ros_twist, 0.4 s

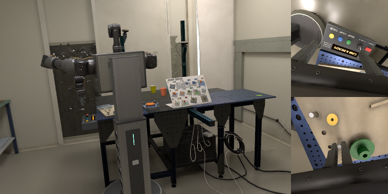R 419 -170 67, 0 0 -100, 100 0 0, 10. L 413 265 148, 0 0 -100, 100 0 0, 102. Base. Camera -1632 426 574, 92 -34 -20, -36 -93 -7

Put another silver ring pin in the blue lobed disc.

right_twist: {linear: {x: -0.001, y: -0.007, z: 0.099}, angular: {x: 0.00, y: -0.01, z: 0.00}}
right_gripper: {position: 0.000}
left_twist: {linear: {x: 0.000, y: 0.000, z: 0.000}, angular: {x: 0.00, y: 0.00, z: 0.00}}
left_gripper: {position: 0.102}
cmd_vel: {linear: {x: 0.000, y: 0.000}, angular: {z: 0.000}}
